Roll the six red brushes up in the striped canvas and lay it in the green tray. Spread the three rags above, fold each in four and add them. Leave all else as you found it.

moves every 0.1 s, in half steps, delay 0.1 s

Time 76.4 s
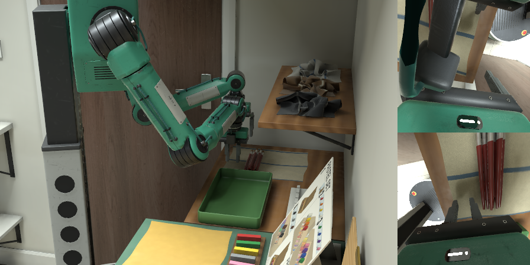C520 R526703707501600502597500476028e487652621 L532689741500600500403500524110e444663747

R489508497
R495502499498500501500
hold
R499498498
hold
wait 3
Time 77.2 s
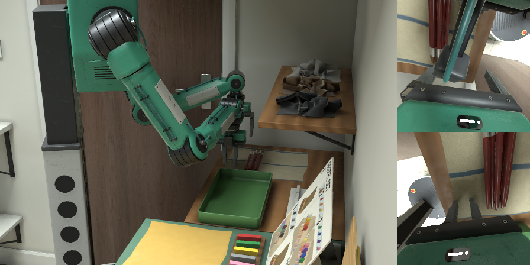C520 R525704706500600500597500476028e487652621 L532689741500600500403500524110e444663747

hold
L499504498500500500460
L500514496500500500460
L501524495500500500460
L501528495500500500460
L501530495500500500460
L501532495500502500478
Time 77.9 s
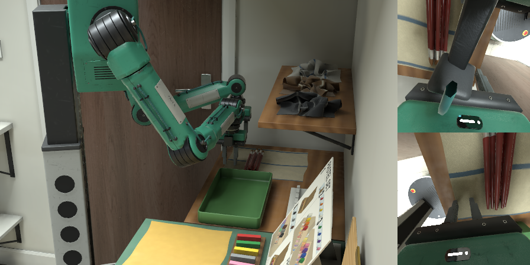C520 R525704706500600500597500476028e487652621 L533695740500600500403500524040e443663747

L503532494
L503530494500500500500
L501524495
L500518496
hold
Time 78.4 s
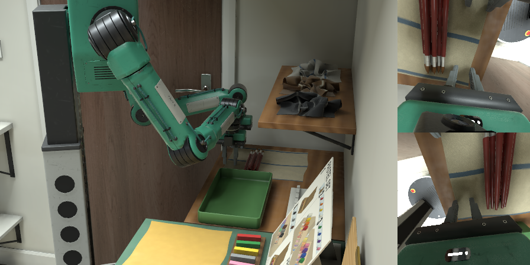C520 R525704706500600500597500476028e487652621 L534703739499600500403500524028e443663746

hold
hold
hold
hold
L499498498
hold
hold
L499498498
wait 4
R499504498 L499502498
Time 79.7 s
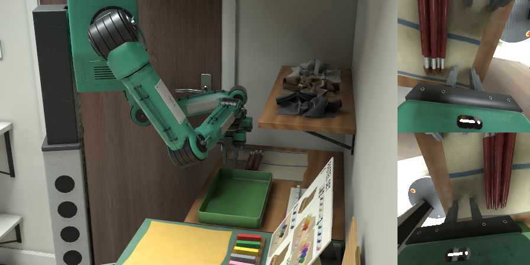C520 R525704706500600500597500476028e487652621 L534703738500600500403500524028e443663746

R501508497 L499506498
R501508497 L501508497
R501508497 L502510499
R499508498 L502510499e502500492
R499508498 L499508498
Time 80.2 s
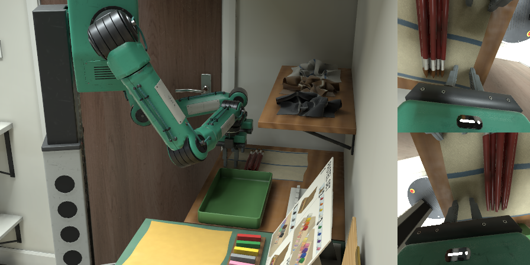C520 R525706706500600499597500476028e487652621 L534706738500600500403500524028e443663746

L499504498
hold
hold
hold
L499500498
L499502498
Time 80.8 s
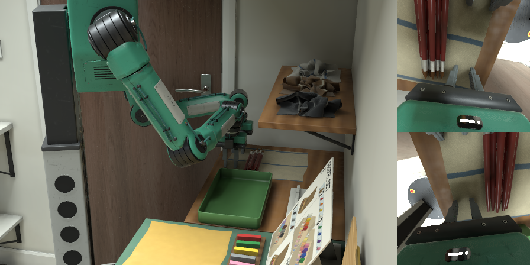C520 R525706706500600500597500476028e487652621 L534707738500600500403500524028e443663745

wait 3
L498500501
hold
hold
R502504499500500500490 L500500500500500500492
R503504498500500500490 L502500499
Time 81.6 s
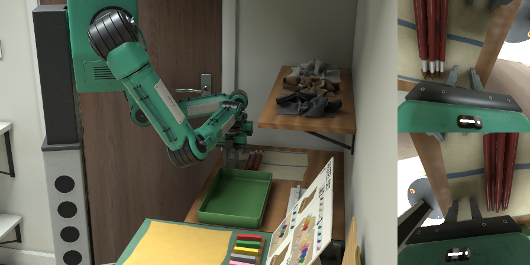C520 R525706706500600500597500476027e487652621 L534707738500600500403500524028e443663745

hold
L501500497
hold
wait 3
R501504497499500498493 L502500499500500500490
R502504496 L502500499500500500490
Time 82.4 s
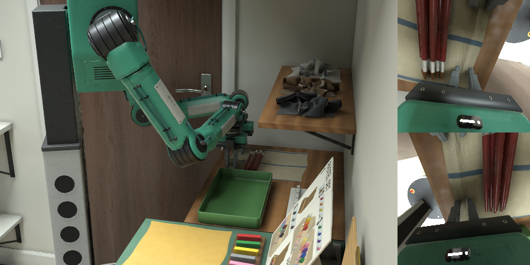C520 R526706706500600500597500476018e487652622 L535707738499600500403499524020e444663745

L502500499
hold
R501504497
hold
L499500498
L499500498499500498503
hold
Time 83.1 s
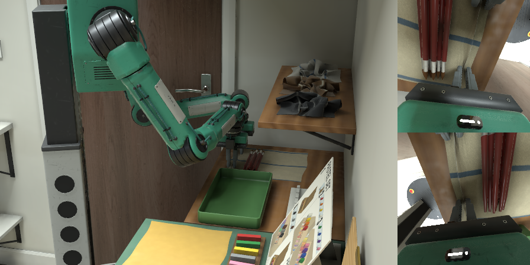C520 R526706706500600500597500476011e487652622 L535707738499600500403499524011e444663745

L497500499500500500497
hold
R499504498500500500494 L500500500500500500495
R499504498500500500494 L500500500500500500495
hold
